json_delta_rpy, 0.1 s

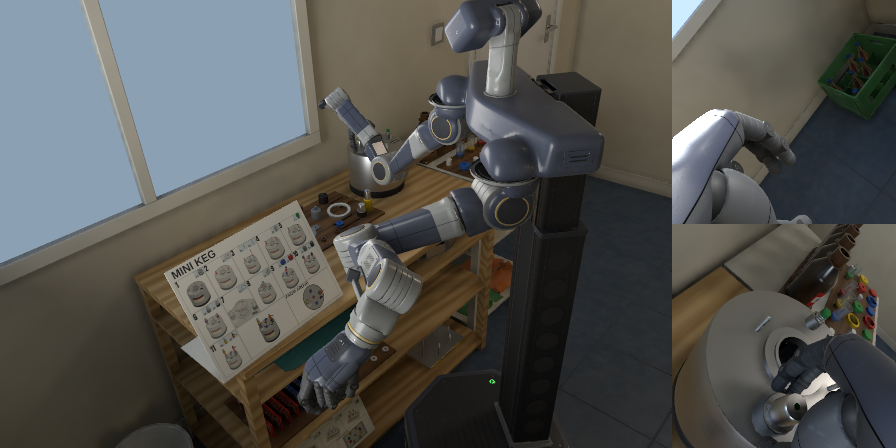R 305 -684 193, 0 1 -100, -70 -72 -1, 39, tips 15 19 124, 24 73 125, 6 74 125, -10 41 56, -22 41 51. L 445 502 258, 0 0 -100, -95 -33 0, 45, tips 15 -17 124, 24 -76 126, 7 -77 125, -10 -40 66, -21 -39 60. Base. Camera 406 1125 979, 1 -85 -52, -100 4 -8

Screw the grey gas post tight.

{"right": {"position": {"x": 0.2, "y": -0.5, "z": -0.2}, "rotation": {"roll": 0.0, "pitch": 0.0, "yaw": 11.9}, "grip": 0.43, "little": {"little_x": 1.0, "little_y": -1.6, "little_z": 3.8}}}
